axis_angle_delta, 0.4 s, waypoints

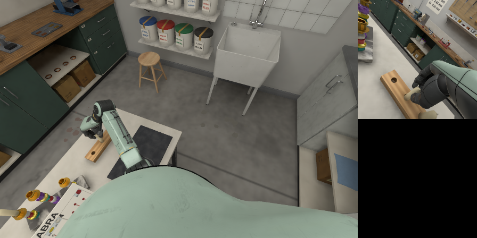R 643 269 97, 0 1 -100, 38 93 1, 12, tips 20 41 149, 31 73 150, 8 71 150, -13 49 74. Base. Camera 98 -23 878, 53 -18 -83, -32 -95 0

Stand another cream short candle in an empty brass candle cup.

position: -1.7 1.1 5.2; rotation: -0.08 -0.02 -1.00 2.5; gripper: 0.0; thumb: 0.0 0.6 -0.2; index: 0.0 -0.2 -0.1; middle: 0.0 -0.4 -0.1; ring: 0.0 0.0 0.0
base: 0.0 0.0 0.0
